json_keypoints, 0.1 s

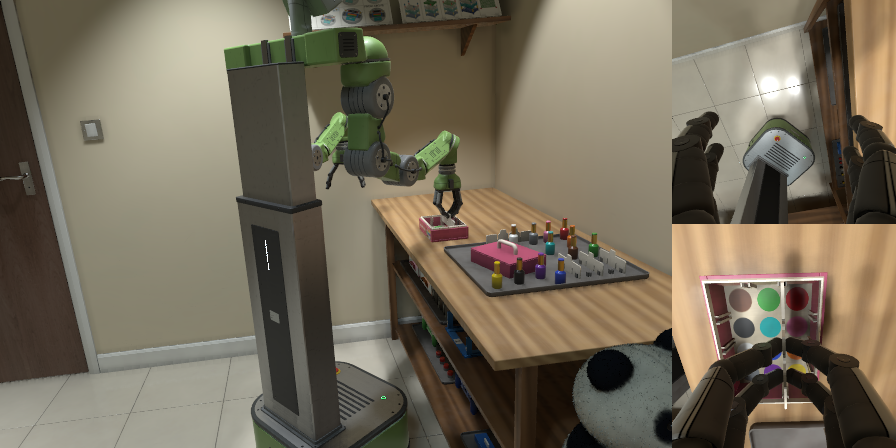R 527 -134 76, 0 1 -100, 80 -60 0, 0, tips 18 -6 146, 18 7 146, -18 7 146, -18 -6 146. L 474 342 147, 0 0 -100, 62 -79 0, 126, tips 18 74 147, 18 -74 147, -18 -74 147, -18 74 147. Base. Camera -961 -1215 581, 63 72 -27, 74 -67 -8
{"right": {"points": [526.1, -135.0, 195.9, 518.7, -128.2, 75.9, 534.7, -140.3, 75.9], "thumb": [18.5, -6.4, 146.1], "index": [18.4, 7.3, 146.1], "middle": [-18.4, 7.4, 146.0], "ring": [-18.4, -6.3, 146.1]}, "left": {"points": [473.4, 342.3, 266.5, 518.8, 284.9, 146.6, 428.3, 399.7, 146.5], "thumb": [18.4, 74.0, 146.6], "index": [18.4, -74.1, 146.5], "middle": [-18.4, -74.1, 146.5], "ring": [-18.4, 74.1, 146.5]}, "base": [0.0, 0.0, 0.000]}

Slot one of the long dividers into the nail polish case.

{"right": {"points": [526.1, -134.4, 189.3, 518.6, -127.7, 69.3, 534.6, -139.8, 69.3], "thumb": [18.4, 4.0, 141.1], "index": [18.4, -8.3, 138.2], "middle": [-18.4, -7.6, 138.2], "ring": [-18.4, 8.4, 138.5]}, "left": {"points": [473.5, 342.3, 266.4, 518.9, 285.0, 146.4, 428.4, 399.7, 146.4]}}
